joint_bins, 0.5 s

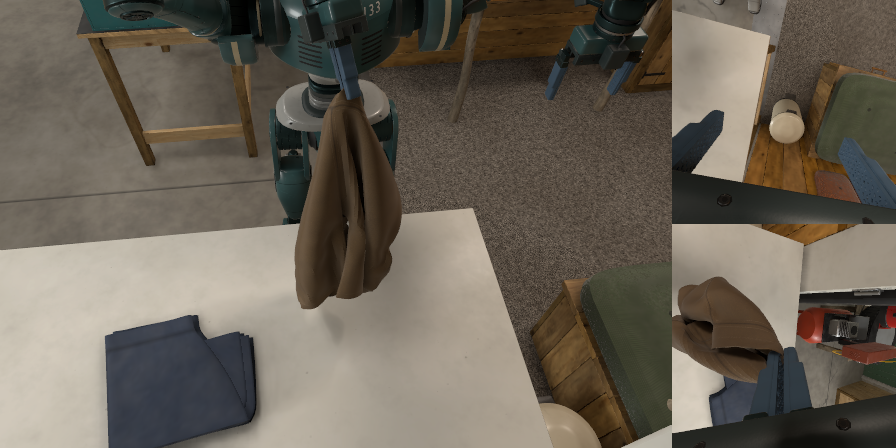R joints 133 24 -86 92 -76 87 -38, 454 -28 607, 53 20 -82, 77 28 57, 3. L joints 3 120 13 103 123 -97 18, 349 420 478, 0 0 -100, 0 100 0, 110. Torso joints 501. Base. Camera 1025 -117 1086, -57 7 -82, 12 99 0

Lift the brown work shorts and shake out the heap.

128 127 127 126 128 129 136 5 120 132 131 124 138 130 136 255 128 128 128 128
